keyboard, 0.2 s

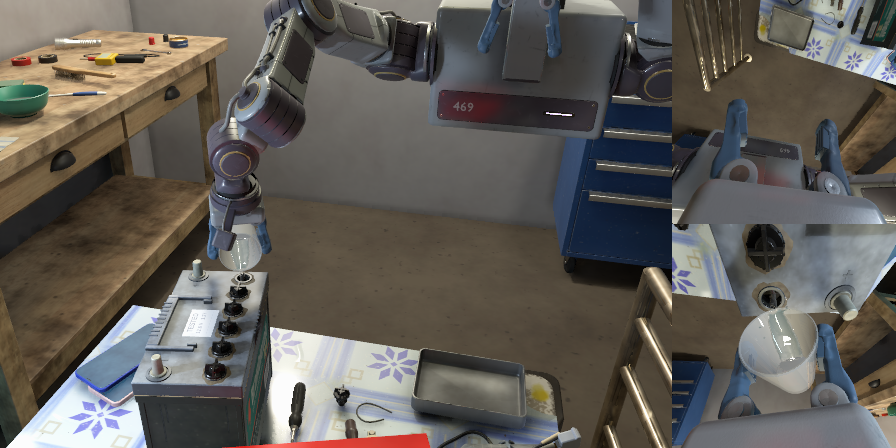R -139 463 770, -5 97 25, -98 0 -21, 61. L 237 173 794, 0 100 0, -97 0 23, 72. Base. Camera 699, 0 48 88, 100 -1 0

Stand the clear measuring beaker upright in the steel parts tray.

R> r1 s1 i1 x11
